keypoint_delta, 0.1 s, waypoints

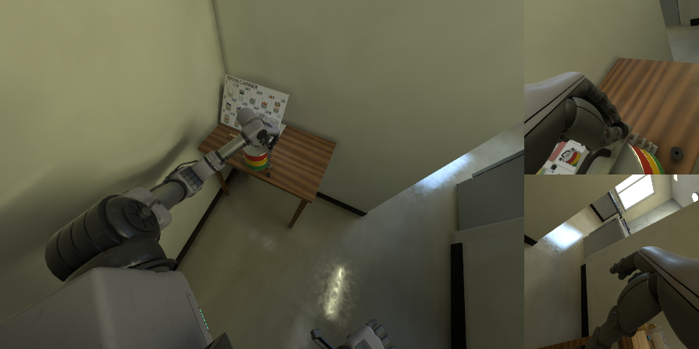R 318 727 -172, 44 88 -19, 78 -27 56, 96, tips 15 -12 123, 26 105 124, 5 106 125, -16 106 122, -40 102 103. L 42 671 557, 0 100 -1, -85 0 -53, 6, tips 15 -36 124, 21 -57 126, 5 -58 126, -11 -40 66, -27 -38 59. Base. Head 55 60. Camera 883, 0 87 50, 100 0 0

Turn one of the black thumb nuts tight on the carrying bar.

R500500500t500500500 L502500500506500490494500515t500499500i500500499m500499500r500500500l500500500 B500500500 E499500
